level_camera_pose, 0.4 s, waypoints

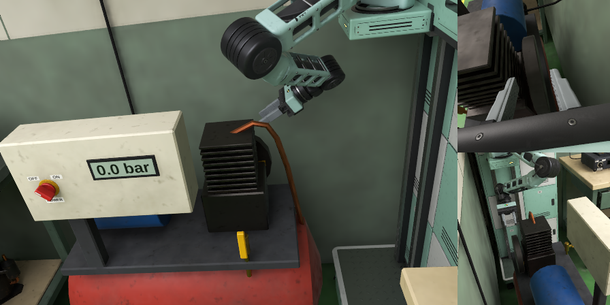R 34 538 1077, -84 54 7, 8 0 100, 46. Camera 1366, -7 51 86, 99 13 0
R508635519416554507508500600046

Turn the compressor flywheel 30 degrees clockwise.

R508633519416554507508500600046
